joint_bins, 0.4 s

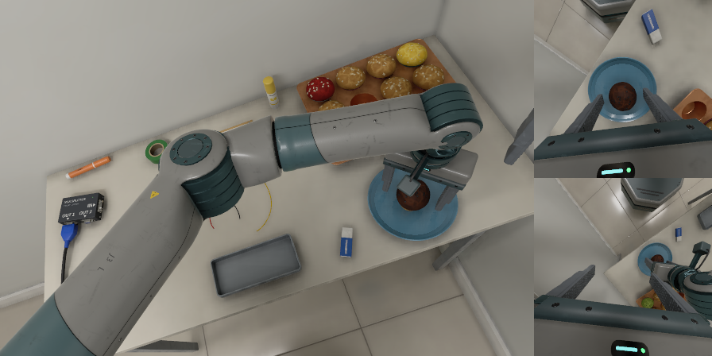R joints 94 26 -75 76 -91 106 -129, 703 -169 271, 0 0 -100, 0 100 0, 128. L joints 77 7 -82 65 76 -90 58, 703 -5 47, 0 0 -100, -1 100 0, 92. Torso joints 650. Camera 380 -2 733, 30 37 -88, 47 -86 -20

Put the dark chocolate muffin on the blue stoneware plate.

128 128 128 128 128 128 128 255 131 129 131 132 131 124 130 255 128
